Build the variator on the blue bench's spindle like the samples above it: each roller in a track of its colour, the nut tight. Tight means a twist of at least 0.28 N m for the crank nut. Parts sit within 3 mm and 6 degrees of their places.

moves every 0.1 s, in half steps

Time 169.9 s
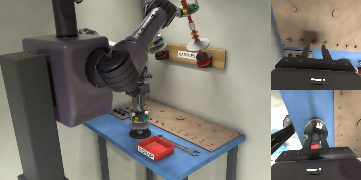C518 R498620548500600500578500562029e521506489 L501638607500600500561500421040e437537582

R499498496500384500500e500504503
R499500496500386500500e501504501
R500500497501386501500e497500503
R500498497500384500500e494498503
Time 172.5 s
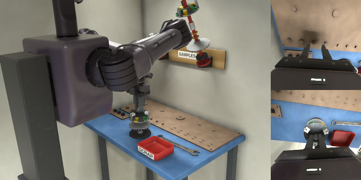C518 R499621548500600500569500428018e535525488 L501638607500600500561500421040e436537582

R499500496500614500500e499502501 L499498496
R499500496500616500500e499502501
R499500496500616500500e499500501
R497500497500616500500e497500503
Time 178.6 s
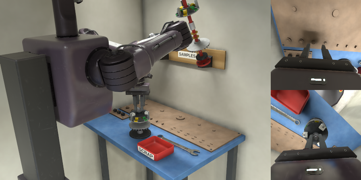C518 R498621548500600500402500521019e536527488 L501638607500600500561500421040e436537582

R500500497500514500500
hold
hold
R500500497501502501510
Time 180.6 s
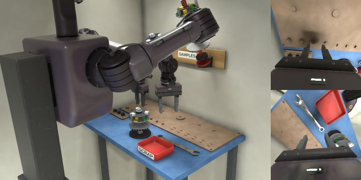C518 R532618529499600500401499486060e550517463 L501638606500600500561501421040e436537582

hold
hold
hold
hold
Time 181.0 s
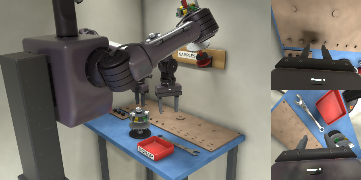C518 R532618529500600500401500486060e550517464 L501638607500600500561500421040e436537582

hold
hold
hold
hold
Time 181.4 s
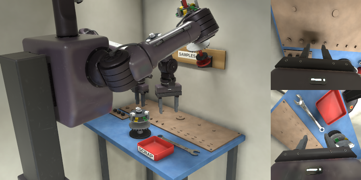C518 R532618529500600500401500486060e550517464 L501638606500600500561500421040e436537582

hold
hold
hold
hold
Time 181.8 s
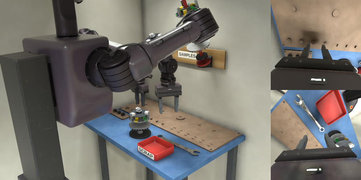C518 R532618529500600500401500486060e550517464 L501638606500600500561500421040e436537582

done
